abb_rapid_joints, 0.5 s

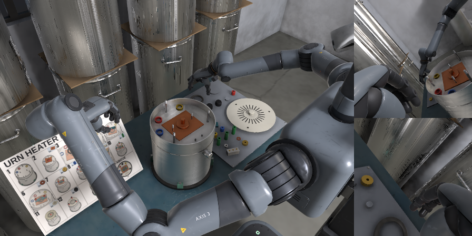R joints 59 54 -77 80 59 -36 34, 706 -218 70, 0 -1 -100, 95 32 -1, 77, tips 16 0 124, 28 94 125, 6 94 124, -13 40 67. L joints 26 62 17 92 115 -99 -47, 523 366 372, 10 -33 -94, -26 90 -34, 20, tips 17 -29 123, 25 -65 125, 6 -65 124, -14 -66 121. Torso joints 623. Base. Camera -51 624 991, 52 -48 -70, -67 -74 0
T_ROB_R: MoveAbsJ [59.1,53.8,-77.0,79.5,59.3,-35.5,33.6], vmax, fine, tool0;
T_ROB_R: g_MoveTo 77.3;
T_ROB_R: Set_thumb [16.3,-0.1,124.1];
T_ROB_R: Set_index [27.8,93.5,125.0];
T_ROB_R: Set_middle [5.6,93.9,124.3];
T_ROB_R: Set_ring [-13.1,40.5,66.5];
T_ROB_L: MoveAbsJ [25.9,62.5,17.0,92.3,115.0,-99.2,-47.0], vmax, fine, tool0;
T_ROB_L: g_MoveTo 19.7;
T_ROB_L: Set_thumb [16.8,-28.5,123.3];
T_ROB_L: Set_index [25.1,-64.9,124.9];
T_ROB_L: Set_middle [5.6,-64.5,124.4];
T_ROB_L: Set_ring [-14.2,-65.5,121.1];
Set_torso [622.7];
Set_base [0.0,0.0,0.0];

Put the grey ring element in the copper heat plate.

T_ROB_R: MoveAbsJ [59.2,51.7,-77.6,76.7,62.0,-33.6,28.6], vmax, fine, tool0;
T_ROB_R: g_MoveTo 77.1;
T_ROB_R: Set_thumb [16.5,0.0,124.1];
T_ROB_R: Set_index [28.2,93.7,125.0];
T_ROB_R: Set_middle [5.6,93.9,124.2];
T_ROB_R: Set_ring [-13.2,40.5,66.6];
T_ROB_L: MoveAbsJ [26.0,62.4,17.0,92.2,115.0,-99.3,-47.1], vmax, fine, tool0;
T_ROB_L: g_MoveTo 20.1;
T_ROB_L: Set_thumb [16.6,-27.7,123.8];
T_ROB_L: Set_index [24.7,-64.8,125.1];
T_ROB_L: Set_middle [5.6,-64.7,124.5];
T_ROB_L: Set_ring [-14.6,-65.4,121.2];
